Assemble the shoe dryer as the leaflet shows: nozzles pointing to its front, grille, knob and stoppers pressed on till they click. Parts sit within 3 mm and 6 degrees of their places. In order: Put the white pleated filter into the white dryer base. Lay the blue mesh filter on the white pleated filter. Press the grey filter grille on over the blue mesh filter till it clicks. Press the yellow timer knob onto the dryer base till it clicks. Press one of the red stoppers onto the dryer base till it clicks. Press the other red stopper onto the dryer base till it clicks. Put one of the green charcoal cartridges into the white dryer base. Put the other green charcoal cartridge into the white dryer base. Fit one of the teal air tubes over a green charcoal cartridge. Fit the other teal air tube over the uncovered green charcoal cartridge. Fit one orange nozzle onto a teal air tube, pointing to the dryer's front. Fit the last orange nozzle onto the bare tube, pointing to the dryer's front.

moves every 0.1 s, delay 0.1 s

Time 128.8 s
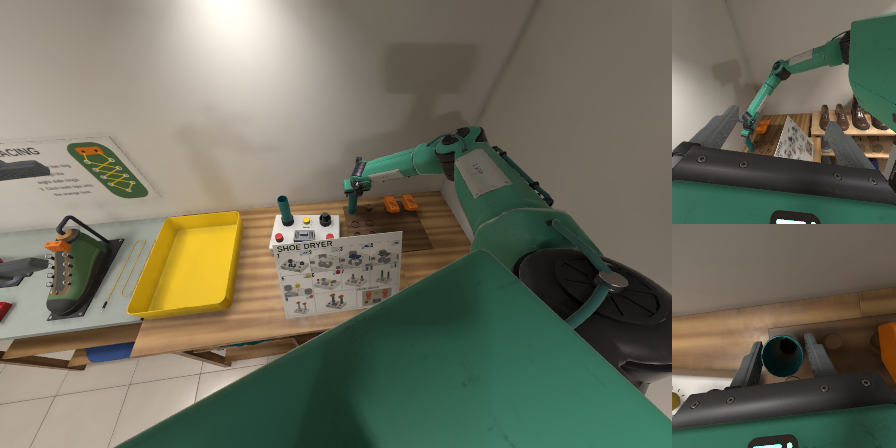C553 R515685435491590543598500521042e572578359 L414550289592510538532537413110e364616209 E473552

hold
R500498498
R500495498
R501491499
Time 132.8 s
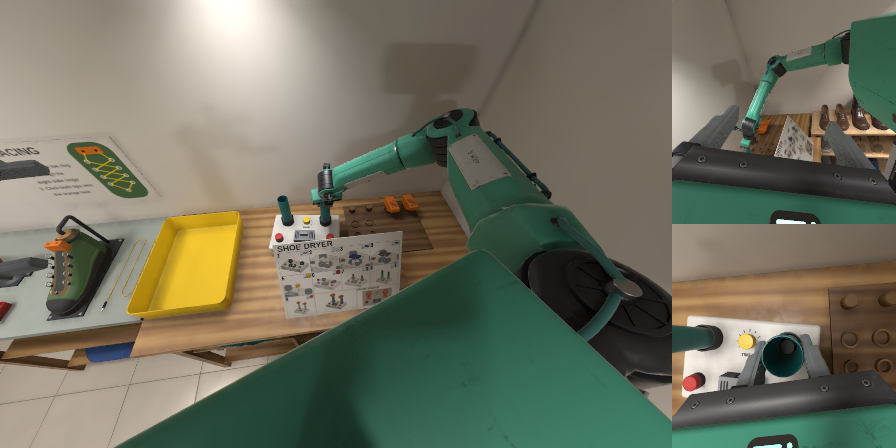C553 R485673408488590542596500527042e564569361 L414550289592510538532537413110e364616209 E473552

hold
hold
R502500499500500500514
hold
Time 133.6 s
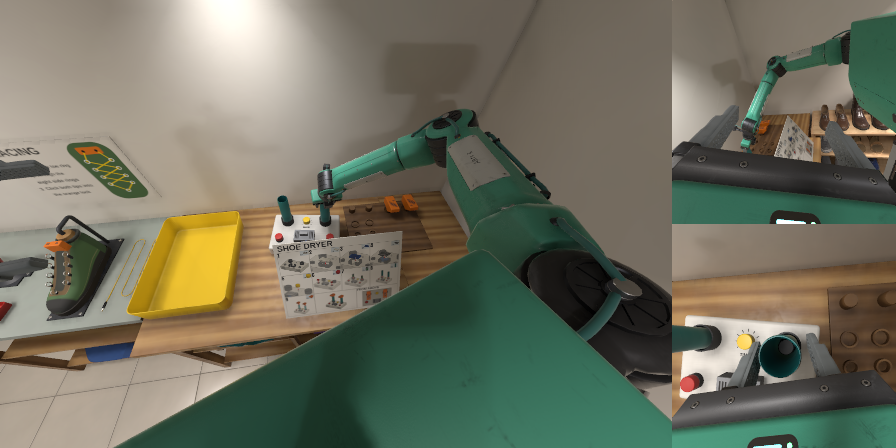C553 R485674408489590542596499527055e564570361 L414550289592510538532537413110e364616209 E473552

hold
hold
R501490495
R502481491
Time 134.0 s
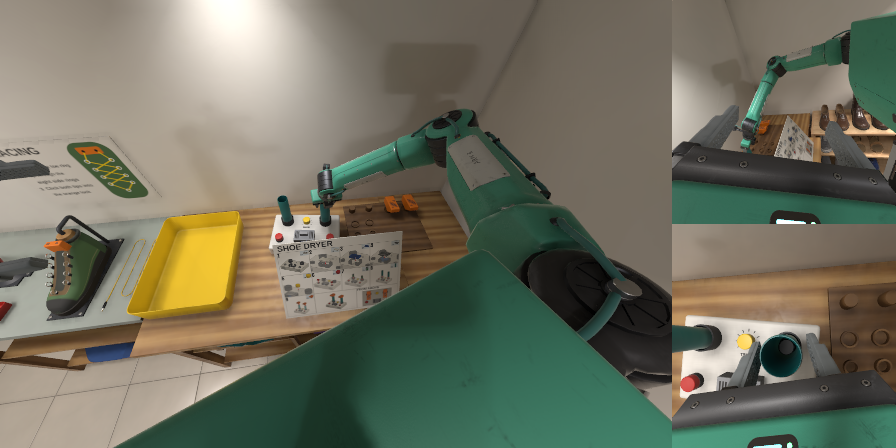C553 R485672407489590542596500527055e565569361 L414550289592510538532537413110e364616209 E473552

R504473488
R508470486500500500506e512481500
R520474493499500500500
R533482502499501500500
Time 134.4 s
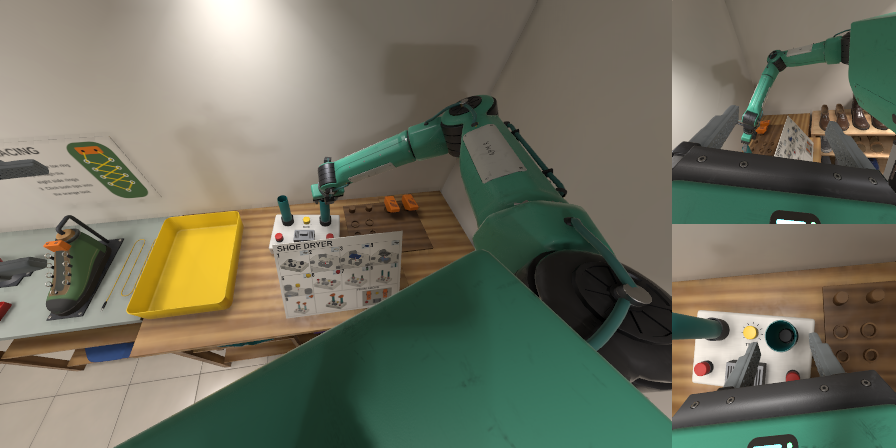C553 R489660403489590542596500527061e572561361 L414550289592510538532537413110e364616209 E473552

R545492510498502500500
R551502514498502499500e531497491
R552507516498502499500e527499491
R551510515
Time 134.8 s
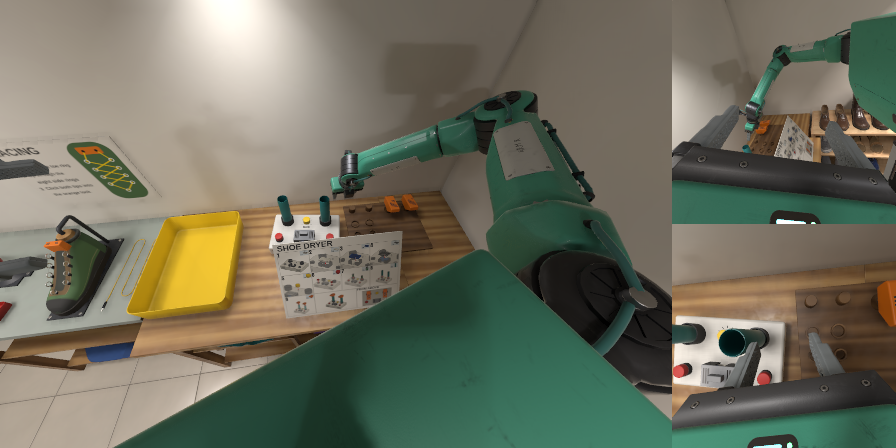C553 R506660408490591540597499525061e584560358 L414550289592510538532537413110e363617209 E473552

R550513515499502500500e528512488
R550514516498502500500e525514488
R549515515498502499500e519510490
R548516516499502499500e514507492
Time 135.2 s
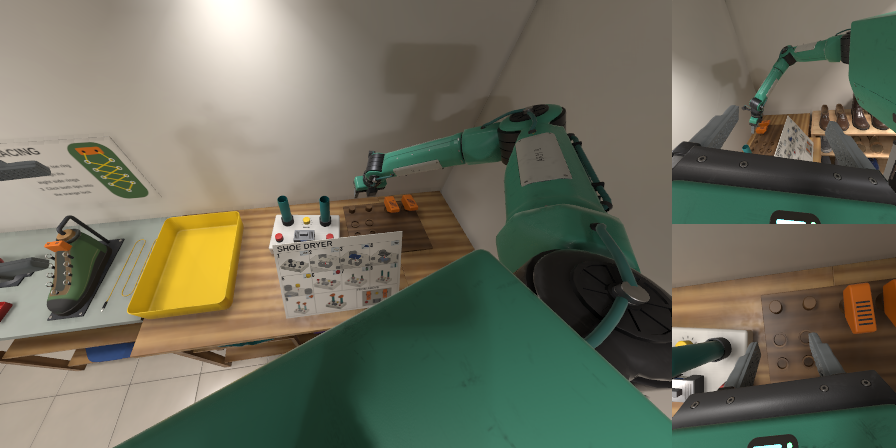C553 R530667417492592538598500522061e598564352 L414551289592510538532537413110e363617209 E473552

R547519515499502500500e510508494
R546521516499502500500e505509496
R545523516498502500500
R542525516
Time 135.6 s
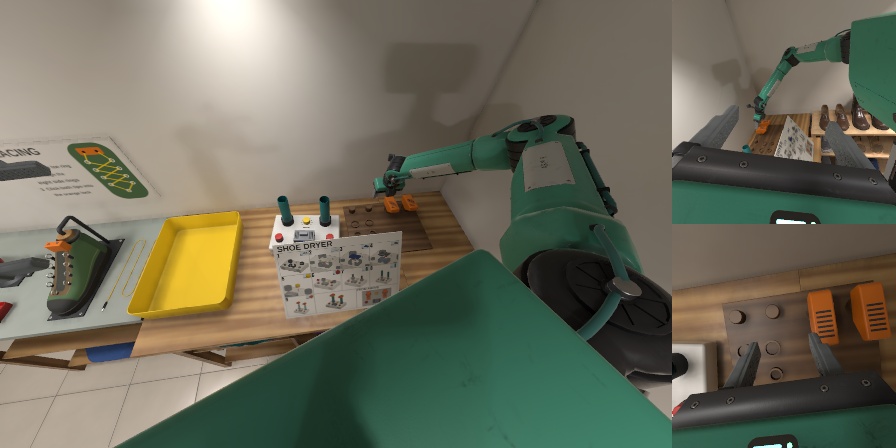C553 R550678425493593535598500519061e602568350 L414551289592510538532537413110e364617209 E473552

R535526514499501499500
R528525511
R518519508500501500500
R509512504
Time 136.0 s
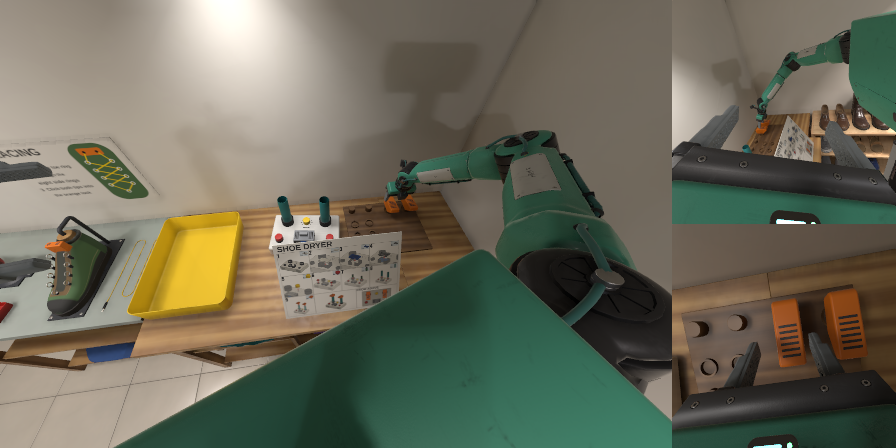C553 R562688430494594534598500518061e600574349 L414551289592510538532537413110e363617208 E473552

R503505500
hold
hold
hold
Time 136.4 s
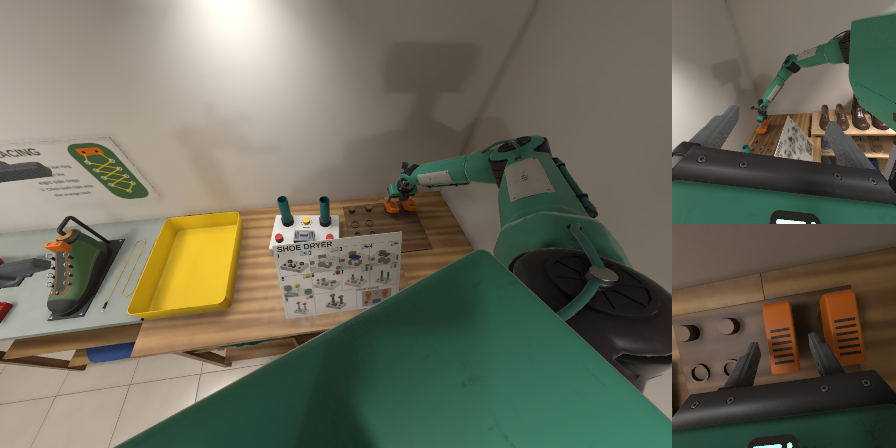C553 R563690431494594534598500517061e599577349 L414551289592510538532537413110e364617209 E473552

R497503500500501499500
R495509502
R496516504
R498519505
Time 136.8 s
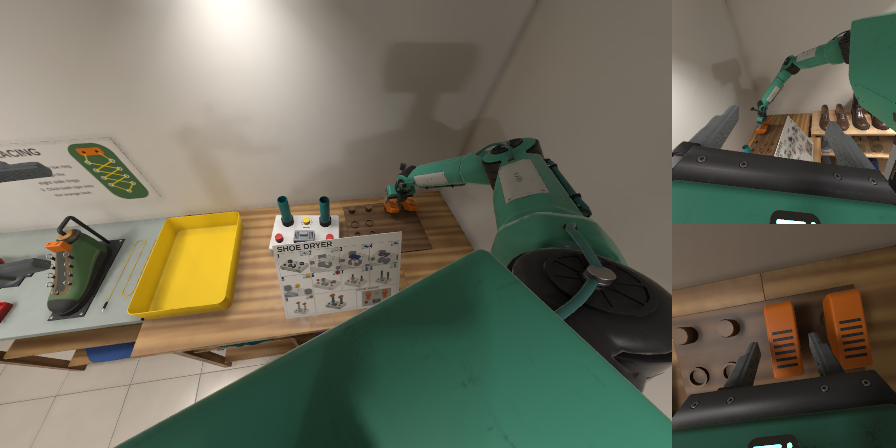C553 R562695433495594534599500517061e595581351 L414551289592510538532537413110e364617209 E473552

R499520506
R500519506
R500514504
R499508502
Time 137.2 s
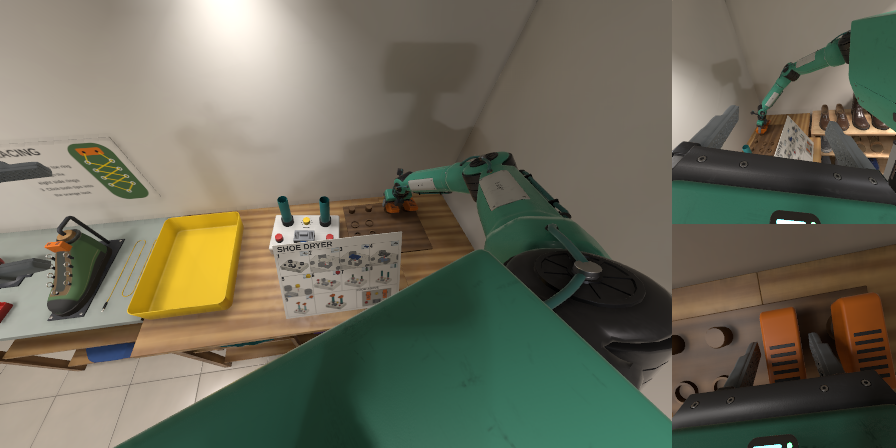C553 R561703436495594534599500517061e588590350 L414551289592510538532537413110e364617208 E473552

hold
R500500498
hold
hold
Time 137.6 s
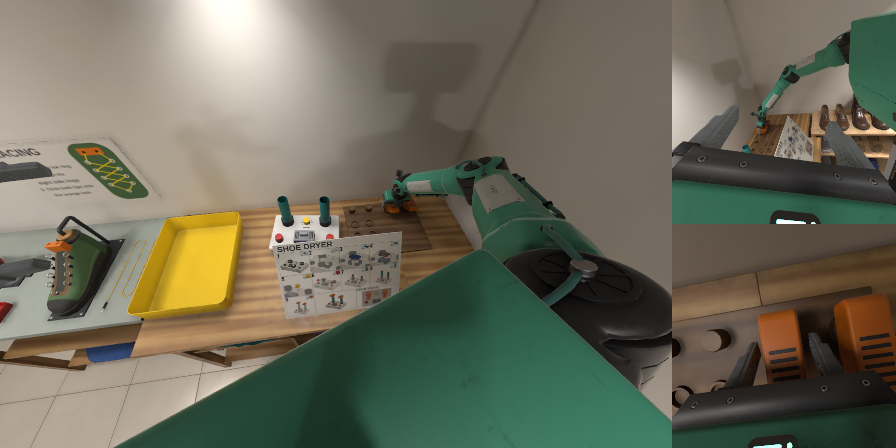C553 R561704436495594534599500517061e587591350 L414551289592510538532537413110e364617209 E473552

R500498499500501500475
hold
hold
hold
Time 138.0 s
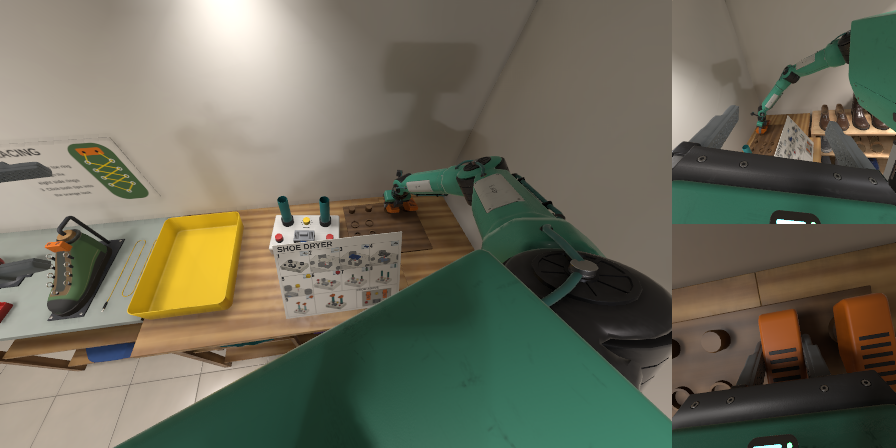C553 R561704436495594534599500516041e587591351 L414551289592510538532537413110e364617209 E473552

hold
R500494499500500500494
R499489499
R499481498
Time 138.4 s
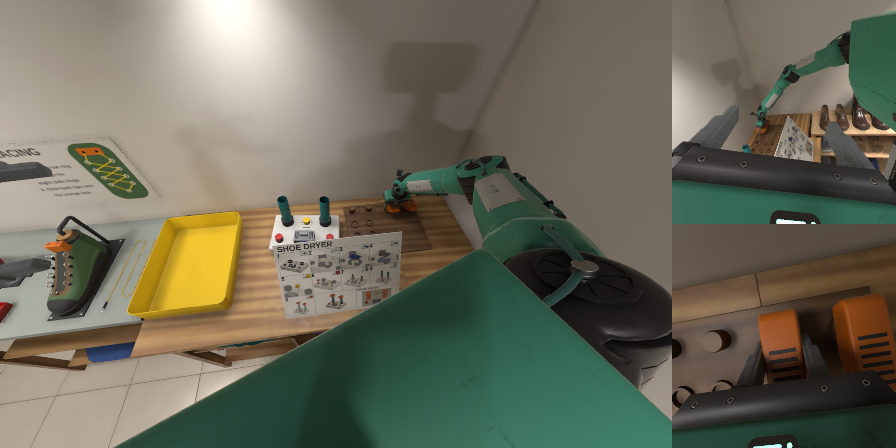C553 R561702436495594534599500516041e588589351 L414551289592510538532537413110e364617208 E473552

R500476498
R501478499
R499484499e503489503
R499491499
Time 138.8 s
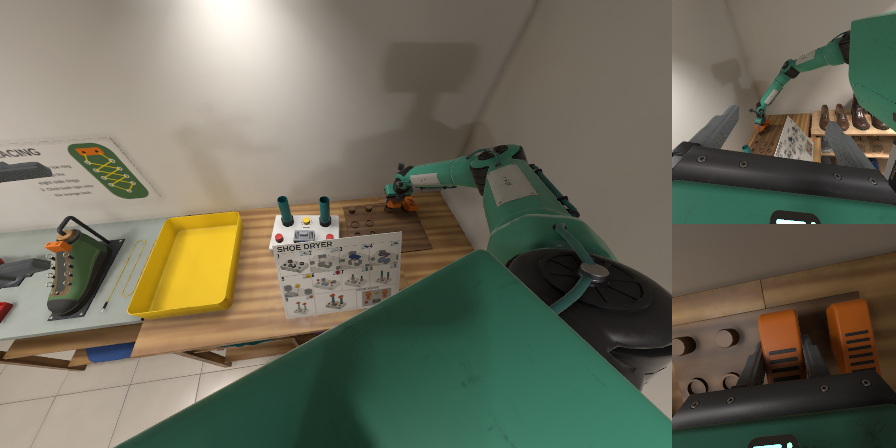C553 R561694436495594534599500516041e592582352 L414550289592510538532537413110e363617209 E473552

hold
hold
hold
hold
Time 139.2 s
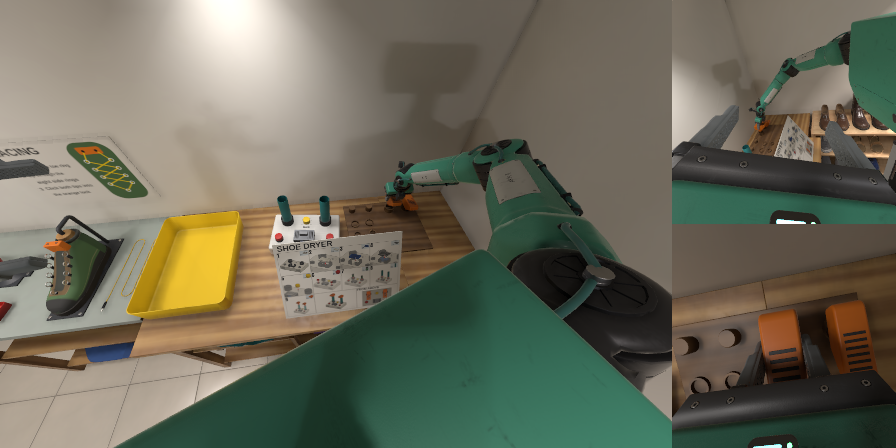C553 R561693436495594534599499516041e593581352 L414550289592510538532537413110e363616209 E473552

hold
R500498498
hold
hold
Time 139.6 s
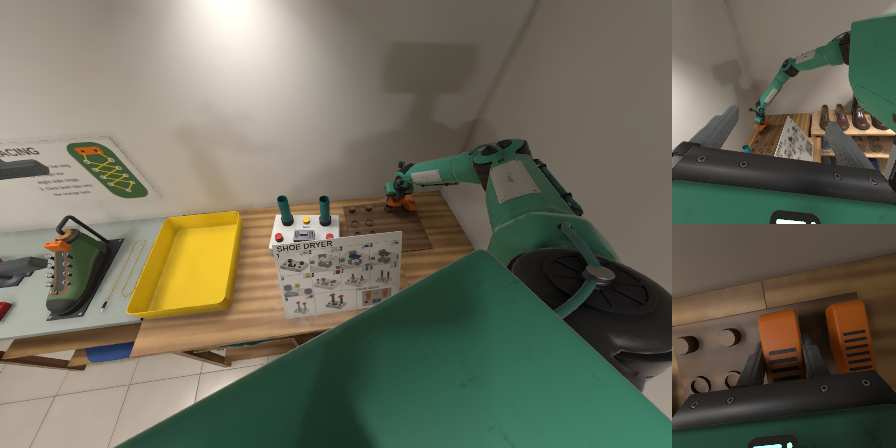C553 R561693436495594534599499516041e593581352 L414550289592510538532537413110e363616209 E473552

R493490496
R485481494
R475471491500501500500
R467465487
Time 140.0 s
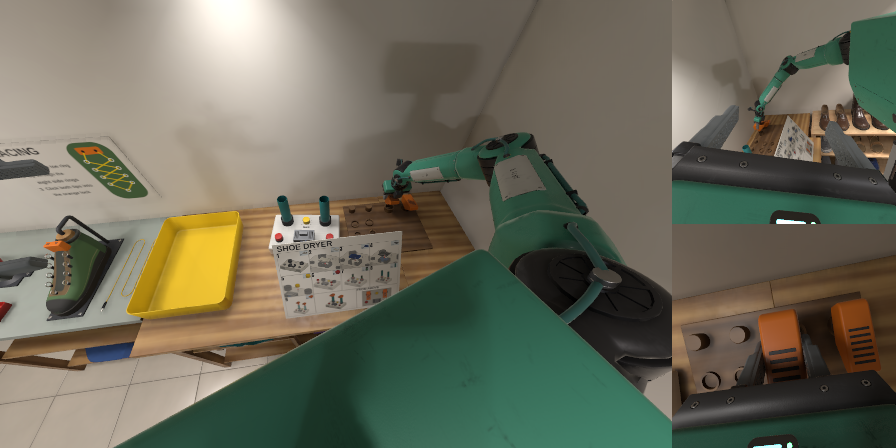C553 R557688434495594534599499516041e594577352 L414550289592510538532537413110e363616209 E473552

R461462486500502500500
R460464485
R458467485500502500500e492481505
R457469484e489483506
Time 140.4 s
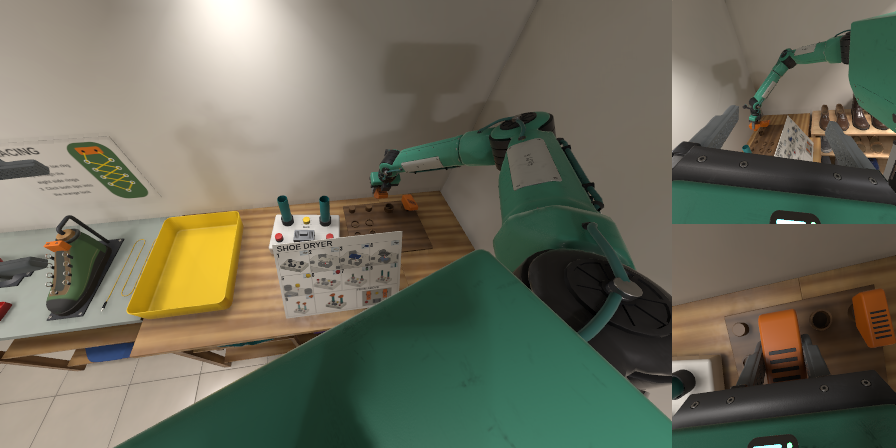C553 R538671427496594535599499512041e594565354 L414550289592510538532537413110e363616209 E473552

R456471484500502500500e484486508
R455472484e482487508
R453473484500502501500e480489508
R453476483e475491510
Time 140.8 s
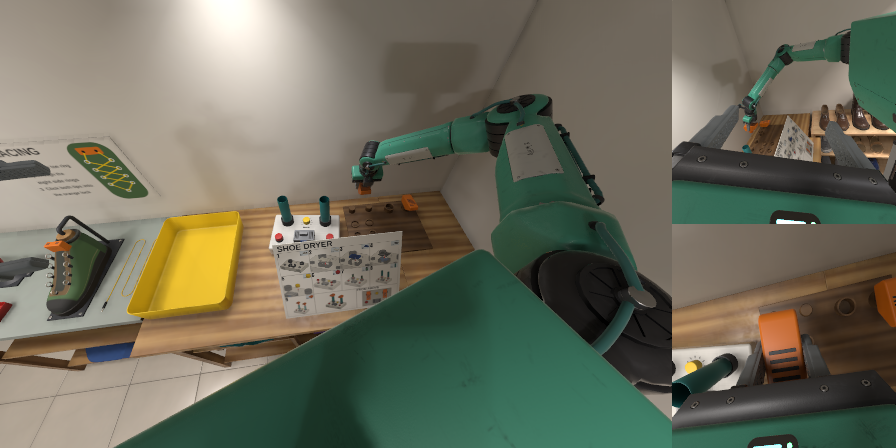C553 R522660421497594535599499510041e590560356 L414550289592510538532537413110e363616209 E473552

R452479483500502500500
R452480484
R450483483500502500500
R450486483e463496508
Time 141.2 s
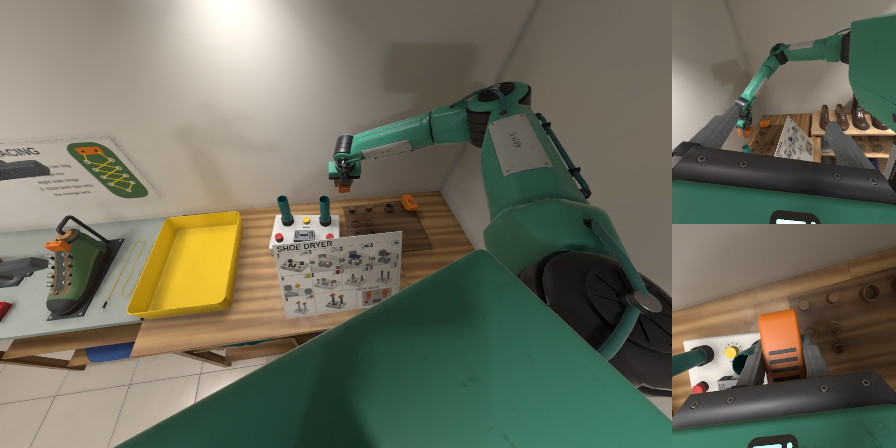C553 R498650413498594535600499507041e575556360 L414550289592510538532537413110e364616209 E473552

R449489483500501500500e457498508
R448490484500502500500e455499506
R449495484e454502504
R449498484501502501500
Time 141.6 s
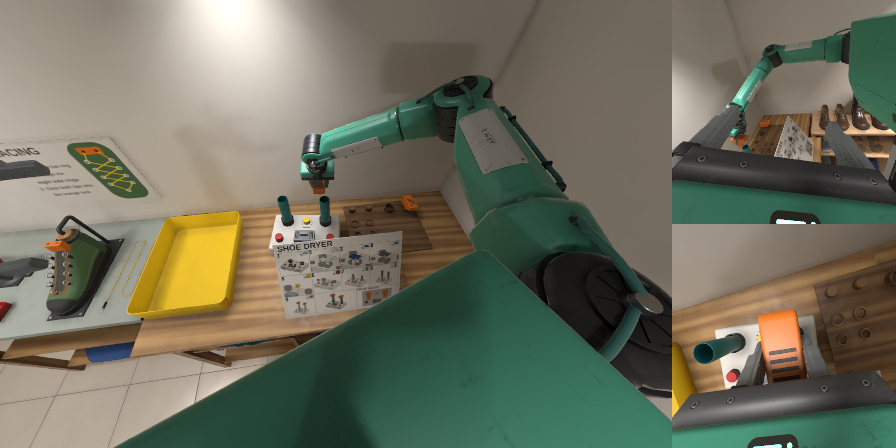C553 R478647407499593536600499505041e562554362 L414550289592510538532537413110e364616209 E473552

R454501486
R460503488500501500500
R472503491
R484502494
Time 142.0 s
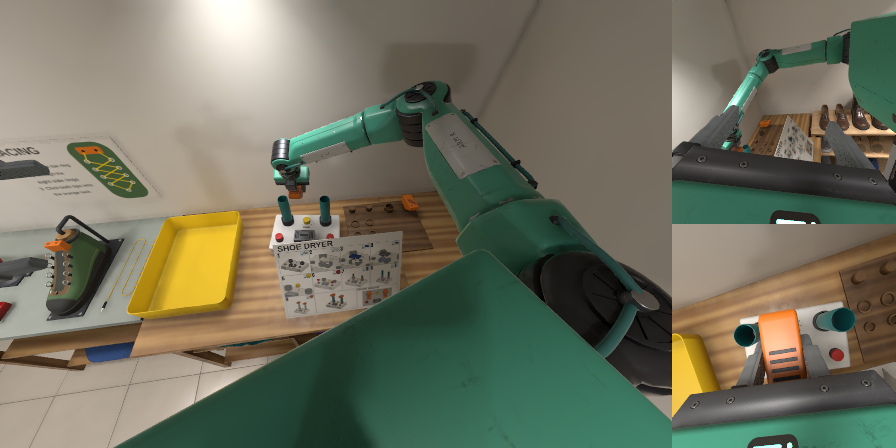C553 R458648400500593536600499503041e542558362 L414550289592510538532537413110e364616209 E473552

R494500498
hold
hold
R502499499
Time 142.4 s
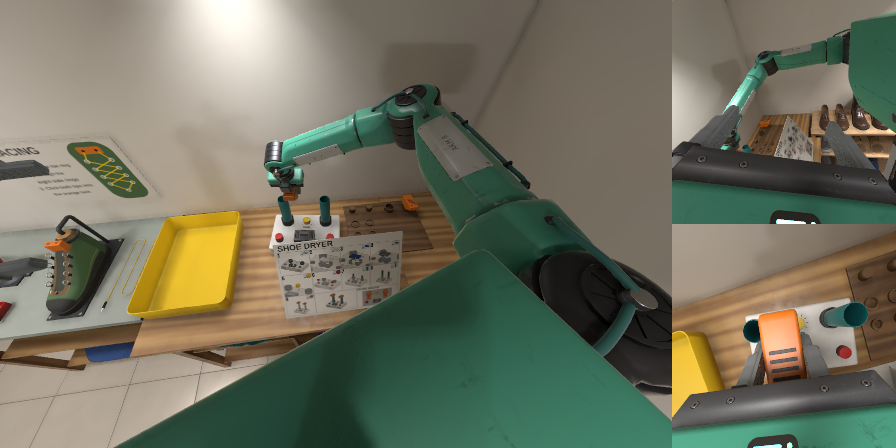C553 R456648400500593536600499503041e540558361 L414550289592510538532537413110e364616209 E473552

hold
hold
R502499500
R503499501
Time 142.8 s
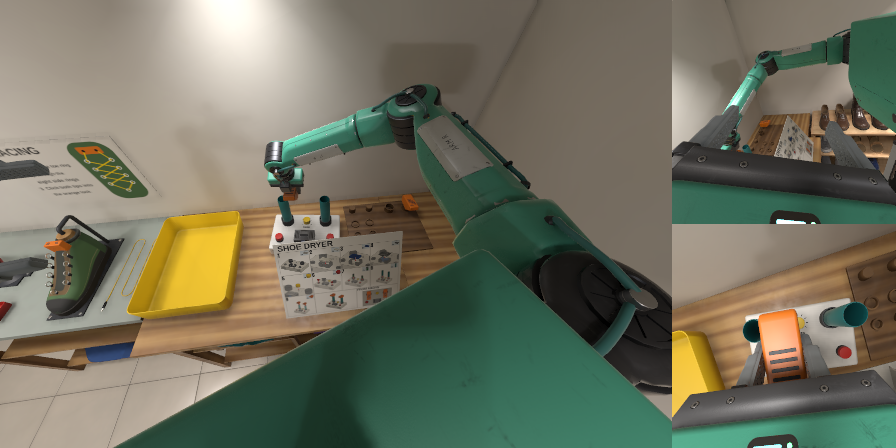C553 R456649400500593536600499503041e540558361 L414550289592510538532537413110e364616209 E473552

hold
hold
hold
R494499501
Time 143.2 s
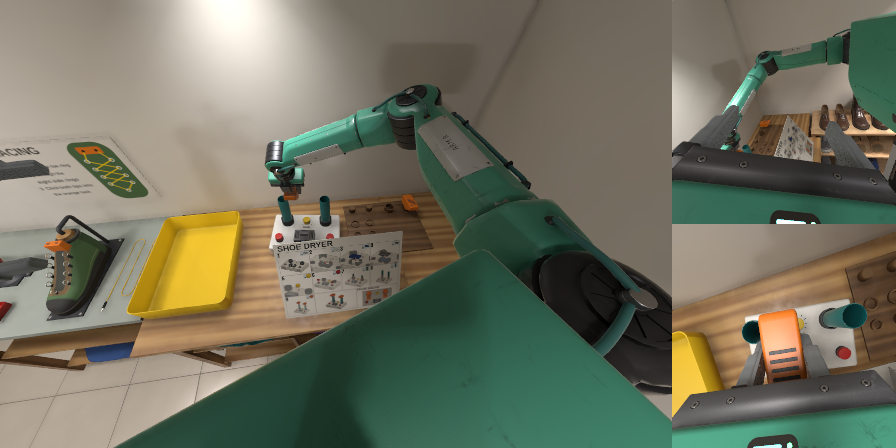C553 R457649400500593536600499503041e540558361 L414550289592510538532537413110e364616209 E473552

R486500504
R479502506
R476503507
R479505506
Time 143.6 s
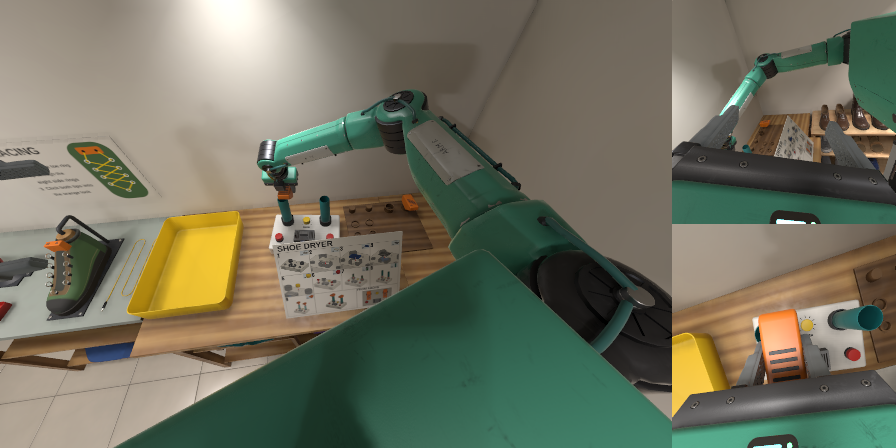C553 R448650403500593536600499503041e531562360 L414550289592510538532537413110e364616209 E473552

R486507504501501501500
R494509502
R500510501
R501513499
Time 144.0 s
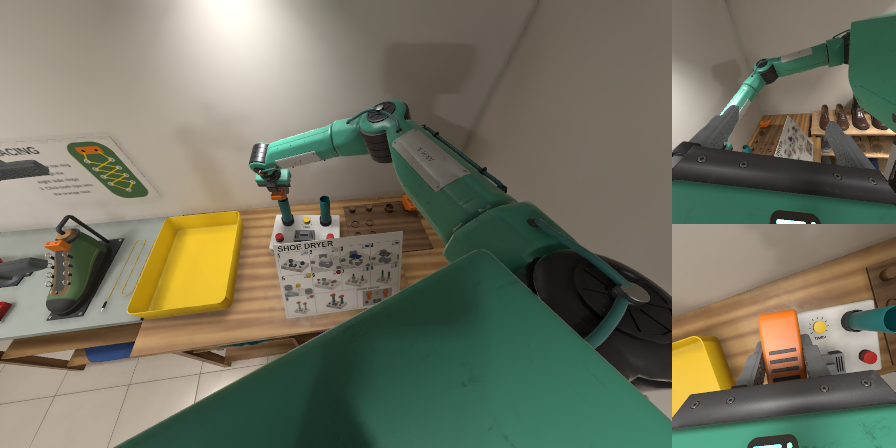C553 R444653404500593536600499502041e527565358 L414550289592510538532537413110e364616209 E473552

R501515499
R501513499
R502510499
R502505499
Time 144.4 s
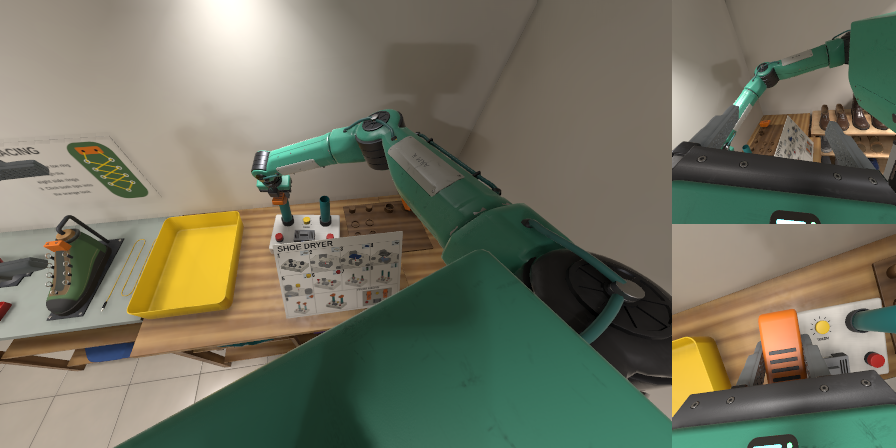C553 R444659404500593536600500502041e525569357 L414550289592510538532537413110e364616209 E473552

R503502499
hold
hold
R502502500500500499514
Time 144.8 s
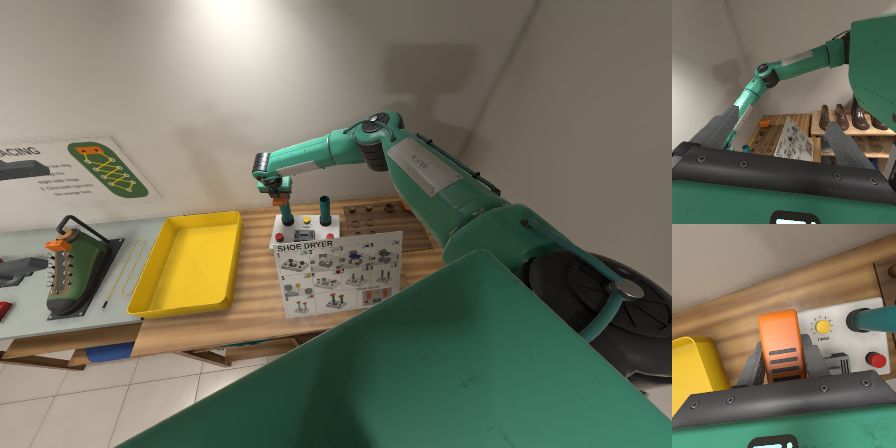C553 R443660405499593537600500502041e525569357 L414550289592510538532537413110e364616209 E473552

hold
hold
hold
hold
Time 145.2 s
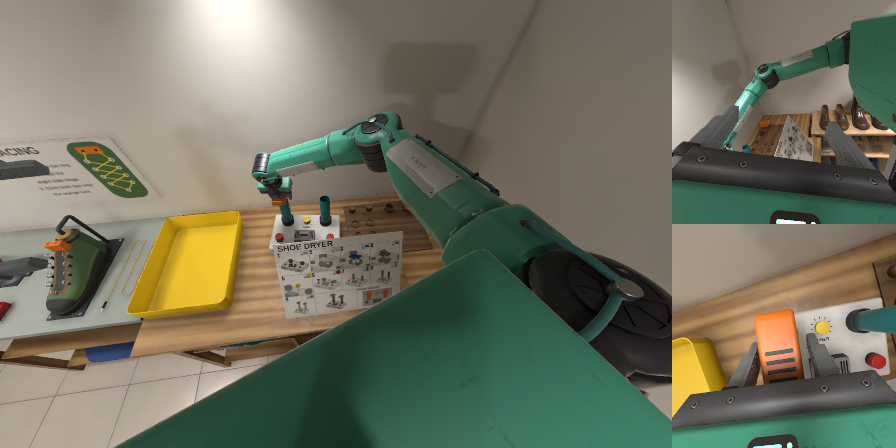C553 R444661404500593536600499502055e524570357 L414550289592510538532537413110e364616209 E473552

hold
hold
hold
hold
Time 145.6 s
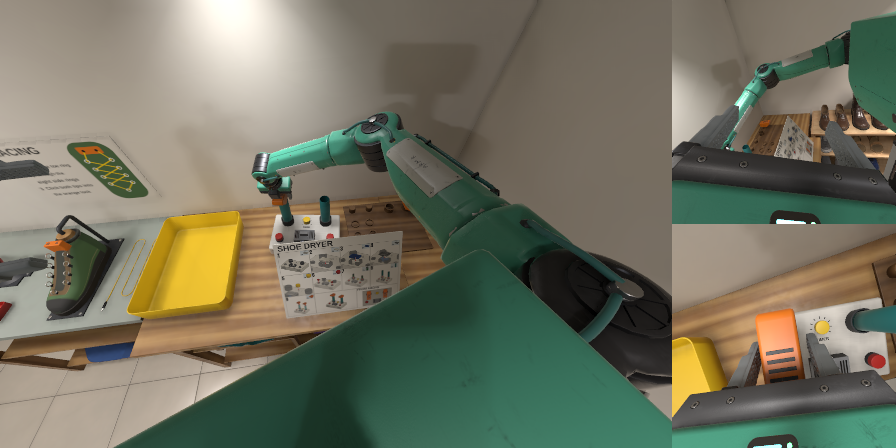C553 R444661404500593537600499502055e524570357 L414550289592510538532537413110e364616209 E473552

hold
R501490496e499493500
R502480492500500501506e502485503
R503471490
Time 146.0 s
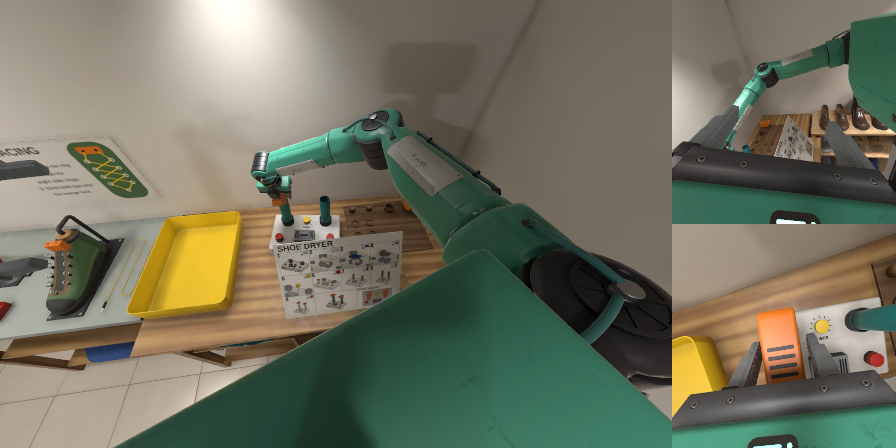C553 R444658403500593537600499502055e524568357 L414550289592510538532537413110e364616209 E473552

R507468489
R524472495500499500500
R543481503
R553491508500499500500
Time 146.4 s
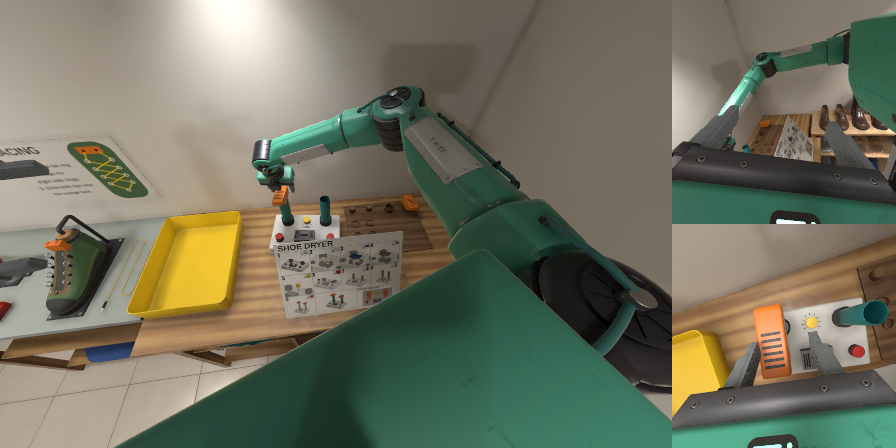C553 R454646401499593537600500503061e538557361 L414550289592510538532537413110e364616209 E473552

R555498509500498500500
R555503509
R554505509500499500500e544497499
R554507509501498500500e542497497
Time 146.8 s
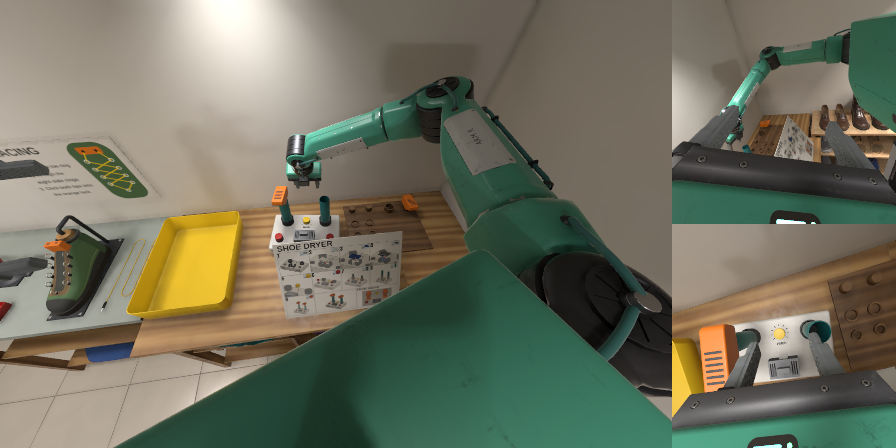C553 R473646405498593537600500505061e554555362 L414550289592510538532537413110e364616209 E473552

R553509509
R553511509500499500500
R553512510500498500500
R553513510e535503491
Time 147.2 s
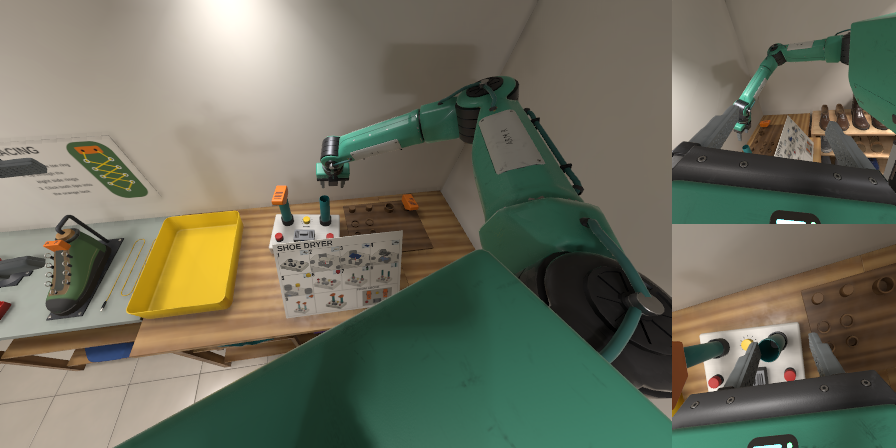C553 R496650410497593537600500507061e573554361 L414549289592510538532537413110e363616209 E473552

R552513510501499500500
R552514510501499500500
R552516509500498499500
R551515510e530513486
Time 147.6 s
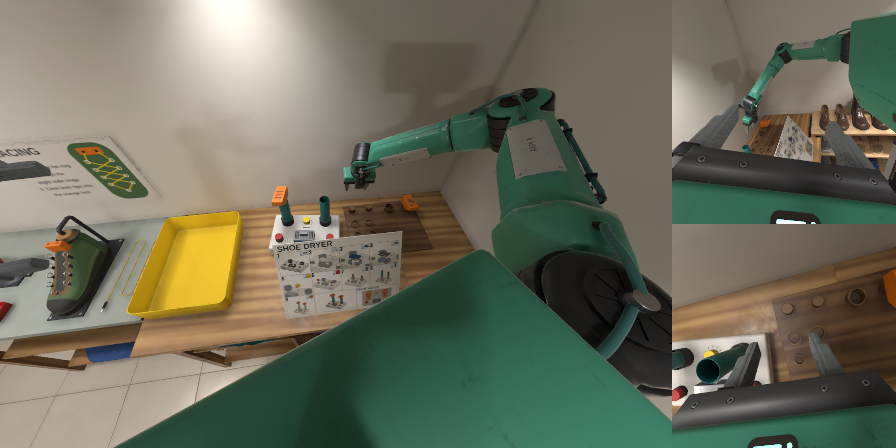C553 R519657416496592538600500510061e589557356 L414550289592510538532537413110e364617209 E473552

R551516510501499500500
R551517510501498500500
R550517510
R550518511501499500500
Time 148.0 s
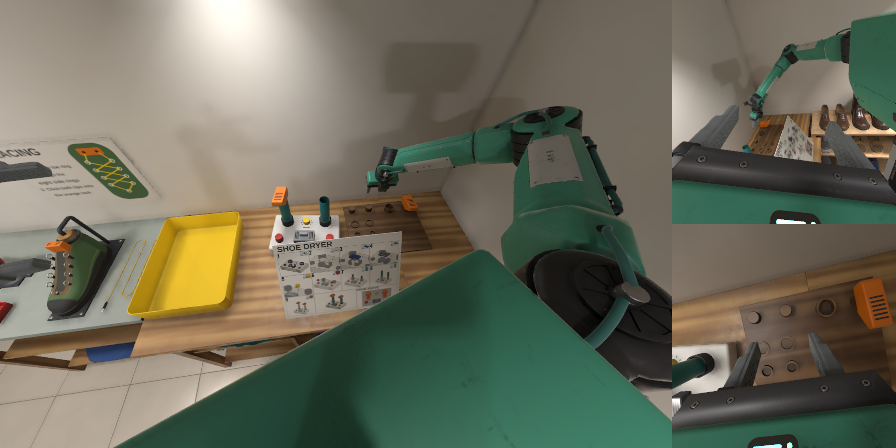C553 R540666421495592538599500513061e601563350 L414551289592510538532537413110e363617209 E473552

R549519510501499500500
R548520510501498500500e508506494
R548520511
R547522511501499500500
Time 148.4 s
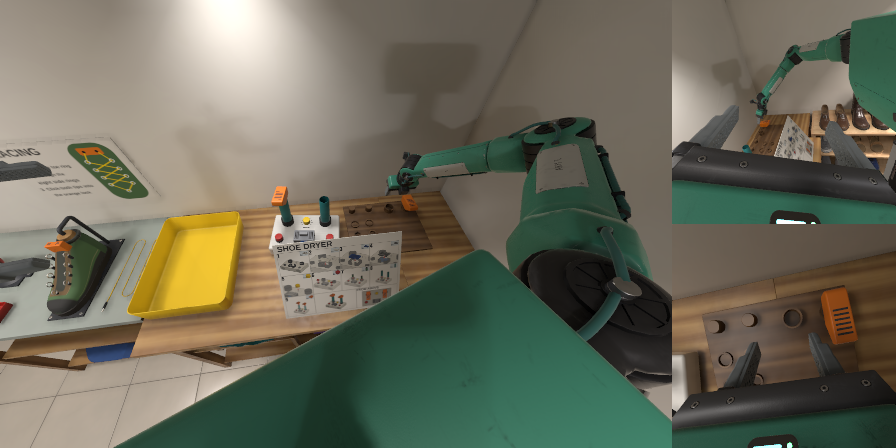C553 R561675427494592538599500515061e608566346 L414550289592510538532537413110e363616209 E473552

R546523511501499500500
R541523510501498500500
R534521509
R522517506
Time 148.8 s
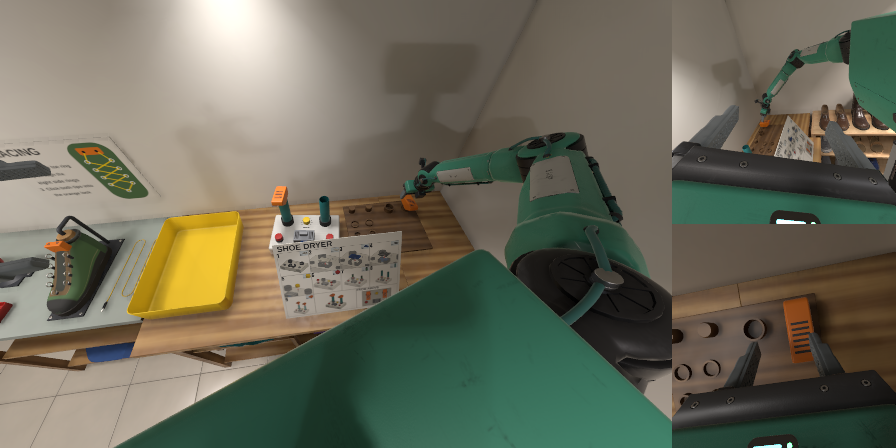C553 R582687433493592539599501517061e609575344 L414550289592510538532537413110e363616209 E473552

R512511503
R505504500
R501499499
hold
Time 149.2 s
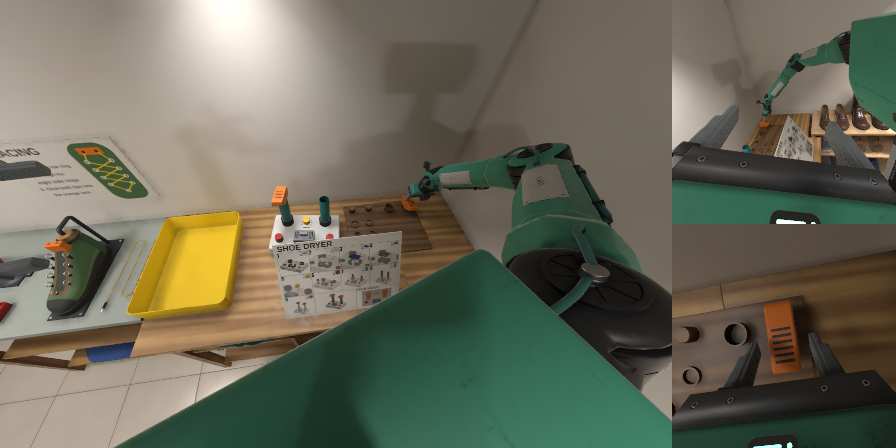C553 R585690434493592539599501517061e608578344 L414550289592510538532537413110e363617209 E473552

hold
hold
hold
R499498498
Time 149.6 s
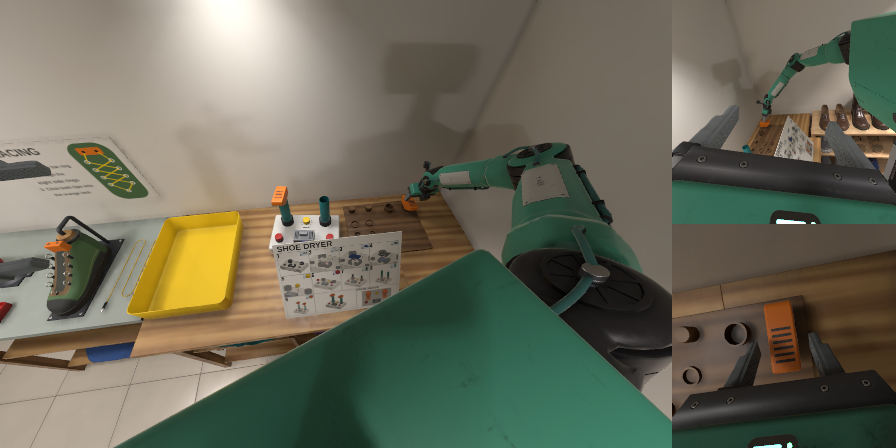C553 R585690434493592539599500517061e607578344 L414550289592510538532537413110e363617209 E473552

R498498498
R498498498
hold
hold
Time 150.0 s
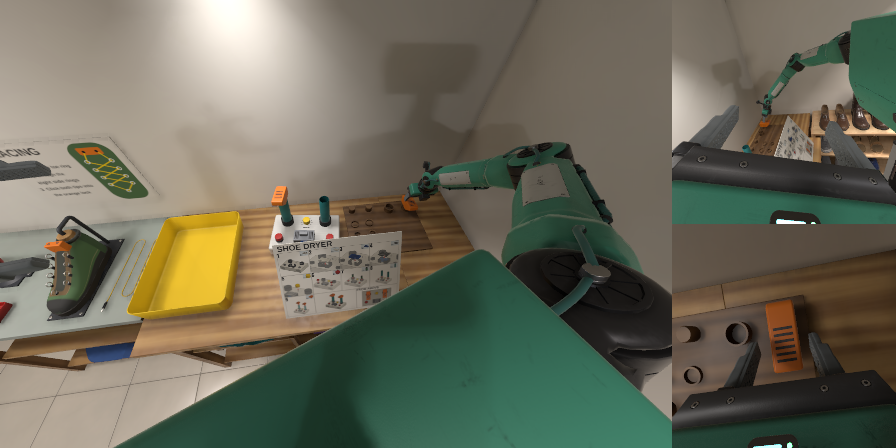C553 R584690434493592539599500517061e608578344 L414550289592510538532537413110e363617209 E473552

R499507503500500499500
R499516506500501499500
R497523509
R498525510
